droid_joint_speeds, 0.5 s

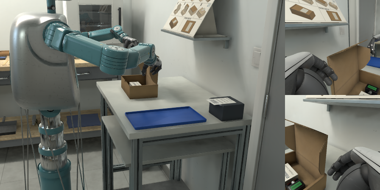R joints 73 62 -76 114 81 -35 45, 479 -140 1083, -10 60 -80, 96 27 9, 38, tips 15 20 124, 21 73 126, 4 74 125. L joints 57 54 -43 82 120 -64 -17, 515 226 1114, -23 -63 -74, -79 56 -24, 38, tips 16 -20 125, 21 -73 126, 4 -73 125. Torso joints 384. Base. Camera -84 -1526 1442, 34 89 -30, 93 -35 1

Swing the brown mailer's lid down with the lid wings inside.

[-0.18, -0.46, 0.36, -0.92, 1.21, -0.22, -0.91, 0.60, 0.000, 0.000, 0.000, 0.000, 0.000, 0.000, 0.000, 0.000, 0.000, 0.46, -0.64, -0.12, -1.37, 0.04, -0.54, 0.09, 0.61, 0.000, 0.000, 0.000, 0.000, 0.000, 0.000, 0.000, 0.000, 0.000, 0.000, 0.000, 0.000, 0.000]
